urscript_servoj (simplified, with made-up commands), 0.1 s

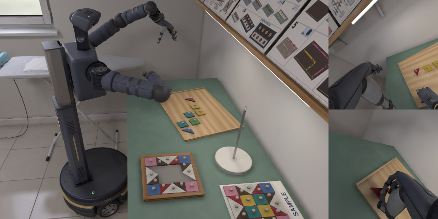R joints 87 53 -103 127 40 -65 78, 491 -156 854, 4 1 -100, 98 17 4, 2, tips 18 34 106, 18 58 108, 7 44 68, -10 40 60, -21 40 54. L joints 118 -1 -74 68 76 -101 67, 539 -90 1218, 0 0 -100, -100 0 0, 96, tips 15 12 123, 21 -106 124, 4 -106 125, -13 -107 122, -28 -104 102. Torso joints 624. Base. Camera -251 -1422 1740, 42 72 -56, 87 -49 2
right: servoj([1.5258, 0.9265, -1.8059, 2.2085, 0.6971, -1.1396, 1.3534])
right: rq_move(249)
right: set_thumb([0.018, 0.034, 0.106])
right: set_index([0.018, 0.058, 0.108])
right: set_middle([0.007, 0.044, 0.068])
right: set_ring([-0.010, 0.040, 0.060])
right: set_little([-0.021, 0.040, 0.054])
left: servoj([2.0670, -0.0254, -1.2986, 1.1864, 1.3241, -1.7666, 1.1678])
left: rq_move(0)
left: set_thumb([0.015, 0.012, 0.123])
left: set_index([0.021, -0.106, 0.124])
left: set_middle([0.004, -0.106, 0.125])
left: set_ring([-0.013, -0.107, 0.122])
left: set_little([-0.028, -0.104, 0.102])
set_torso([0.624])
set_base([0.000, 0.000, 0.0000])

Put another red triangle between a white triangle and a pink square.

right: servoj([1.5589, 1.0138, -1.8004, 2.2568, 0.7366, -1.1314, 1.3093])
right: rq_move(255)
right: set_thumb([0.018, 0.037, 0.104])
right: set_index([0.019, 0.051, 0.105])
right: set_middle([0.007, 0.044, 0.066])
right: set_ring([-0.010, 0.040, 0.058])
right: set_little([-0.021, 0.040, 0.053])
left: servoj([2.0675, -0.0272, -1.2990, 1.1868, 1.3239, -1.7671, 1.1695])
